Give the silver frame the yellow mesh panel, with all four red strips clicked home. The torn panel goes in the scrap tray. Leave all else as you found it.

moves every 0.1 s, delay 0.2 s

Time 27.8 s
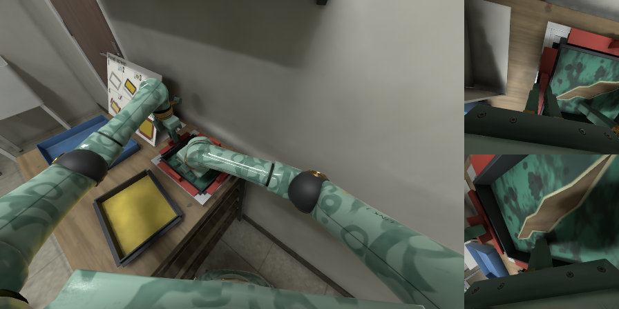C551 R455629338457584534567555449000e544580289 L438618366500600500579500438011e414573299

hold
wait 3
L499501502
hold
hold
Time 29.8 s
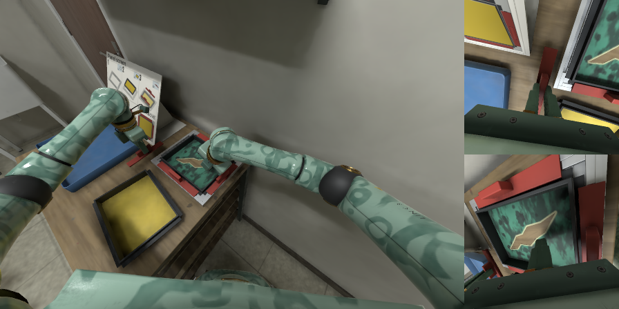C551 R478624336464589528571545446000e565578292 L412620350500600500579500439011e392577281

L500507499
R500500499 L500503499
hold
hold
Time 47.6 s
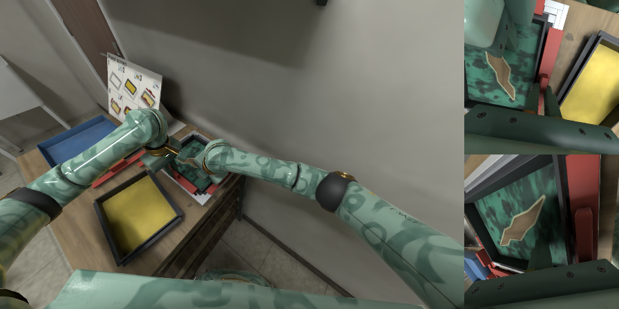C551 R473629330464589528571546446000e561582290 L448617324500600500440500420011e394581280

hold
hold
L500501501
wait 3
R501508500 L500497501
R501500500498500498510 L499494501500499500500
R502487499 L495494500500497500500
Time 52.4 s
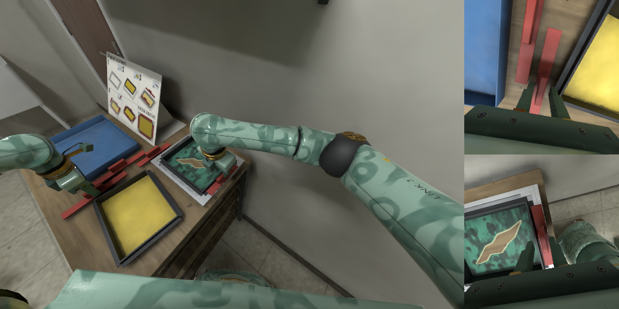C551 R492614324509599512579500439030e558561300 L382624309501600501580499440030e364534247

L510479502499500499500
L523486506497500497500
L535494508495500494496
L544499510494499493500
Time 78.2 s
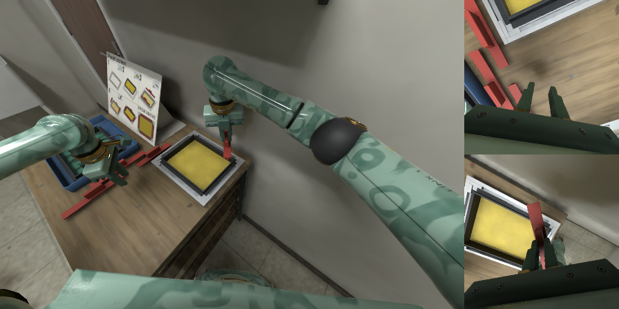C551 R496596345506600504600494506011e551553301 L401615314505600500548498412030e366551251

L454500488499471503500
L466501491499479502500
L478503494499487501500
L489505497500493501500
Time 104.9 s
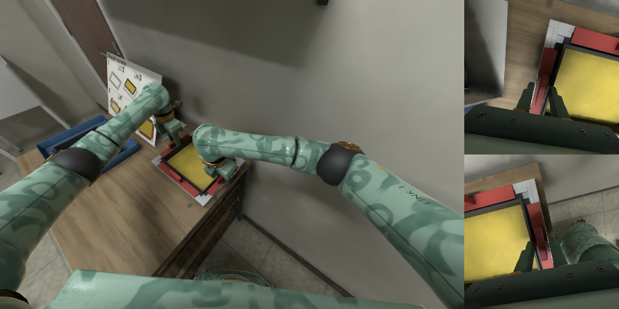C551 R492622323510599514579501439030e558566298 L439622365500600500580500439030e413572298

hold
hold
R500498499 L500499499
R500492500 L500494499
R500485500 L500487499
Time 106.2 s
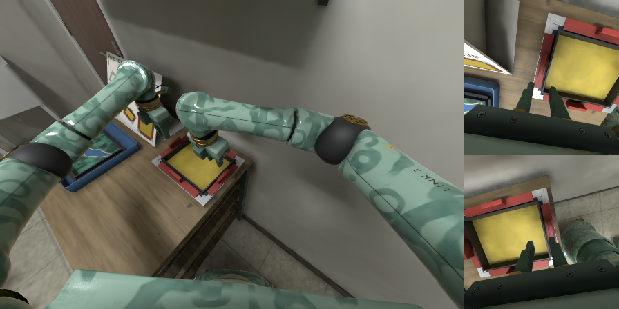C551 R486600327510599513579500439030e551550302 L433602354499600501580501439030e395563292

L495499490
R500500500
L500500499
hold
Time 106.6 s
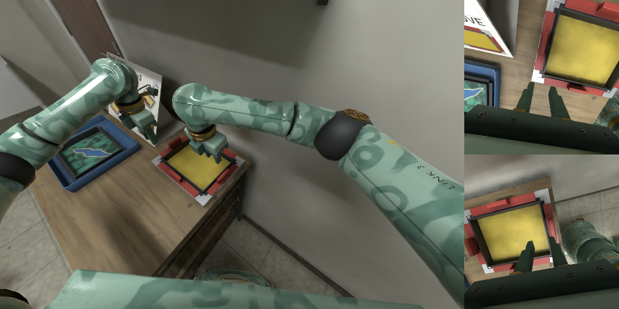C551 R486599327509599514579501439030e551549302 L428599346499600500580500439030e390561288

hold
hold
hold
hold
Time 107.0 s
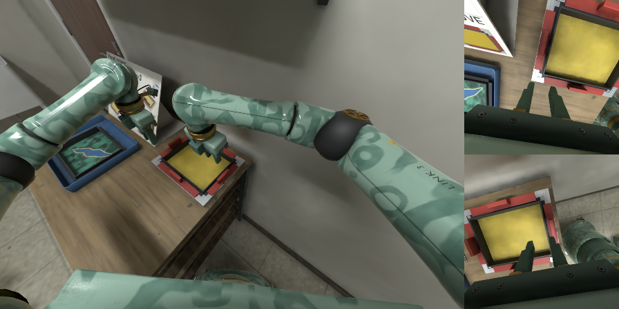C551 R486599327509599514579501439030e551549302 L428599346500600500580500439030e390561288

hold
hold
hold
hold
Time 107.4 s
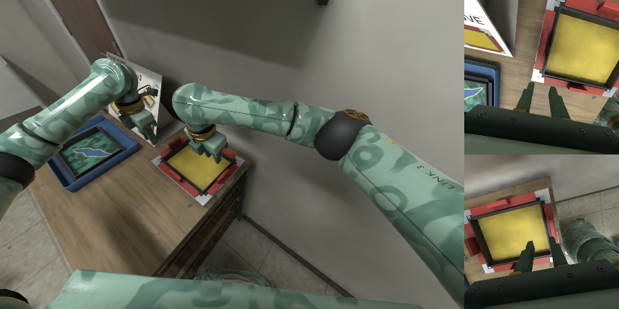C551 R486599327509599514579501439030e551549302 L428599346500600500580500439030e390561288

done
